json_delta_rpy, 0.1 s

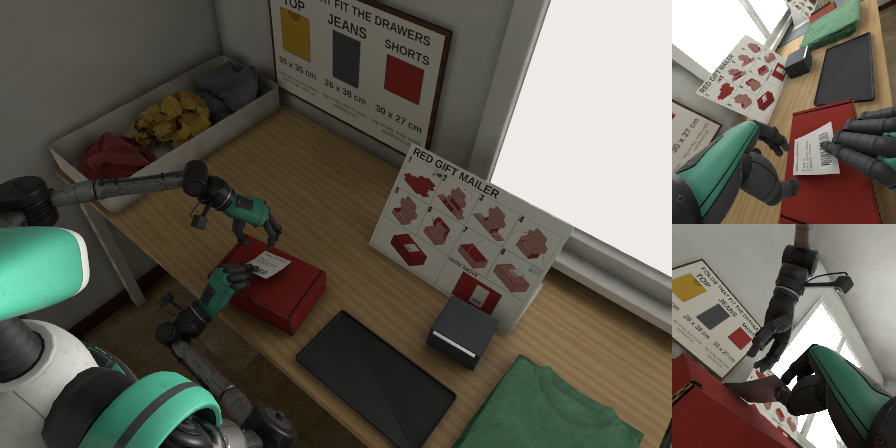R 479 -6 907, 85 -42 -30, 33 -1 94, 0, tips 16 41 123, 17 51 125, 6 45 63, -10 43 56, -22 42 51. L 544 25 928, 1 -3 -100, -49 87 -3, 40, tips 15 -19 124, 24 -74 125, 6 -75 125, -10 -40 66, -21 -39 60. Base. Camera -21 -493 1854, 57 31 -76, 49 -87 1

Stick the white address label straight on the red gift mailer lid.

{"right": {"position": {"x": -2.3, "y": -0.1, "z": -6.2}, "rotation": {"roll": -0.1, "pitch": 1.8, "yaw": 0.1}}, "left": {"position": {"x": 1.1, "y": -1.4, "z": -1.1}, "rotation": {"roll": 0.0, "pitch": -0.2, "yaw": 0.2}}}
